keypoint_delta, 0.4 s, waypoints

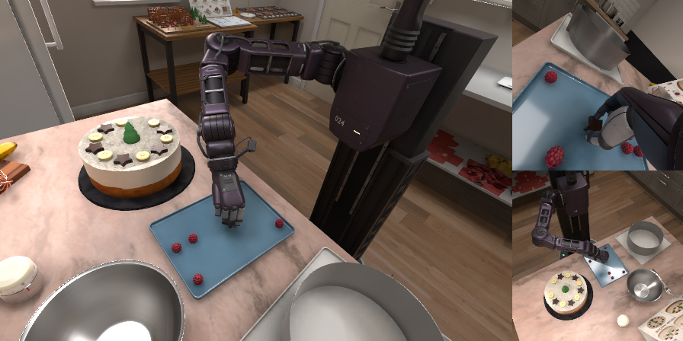R 0 496 396, 1 100 -3, 33 -4 -94, 10, tips 13 23 104, 13 56 105, 5 37 56, -8 34 50, -18 34 46. Base. Camera 527, 7 66 75, 99 -11 0

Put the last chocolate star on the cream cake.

R456415541506499491493499508t501505499i500495499m500500500r500500499l500500500 B500500500
